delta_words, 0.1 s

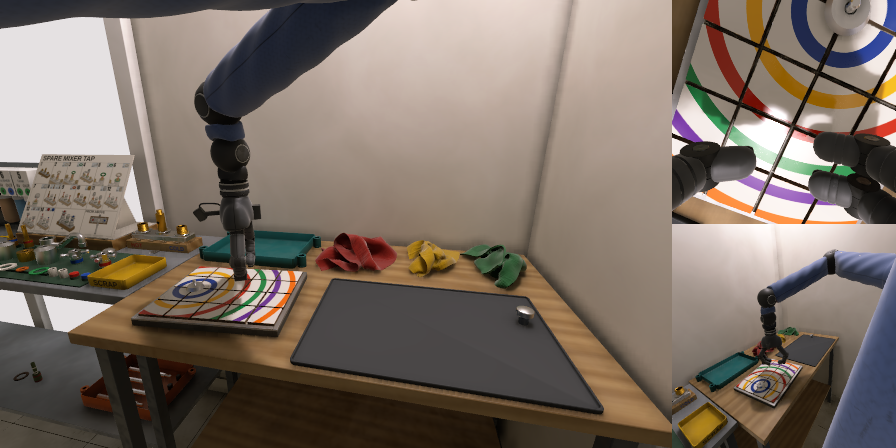R -215 311 652, 0 100 0, -21 0 98, 38, tips 0 -31 159, 15 30 160, -15 29 160. Base. Camera 390, 0 29 96, 100 1 0

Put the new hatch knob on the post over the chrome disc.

R right 65 up 1 near 10 ccw 9t500500500i500500500m500500500 B500500500
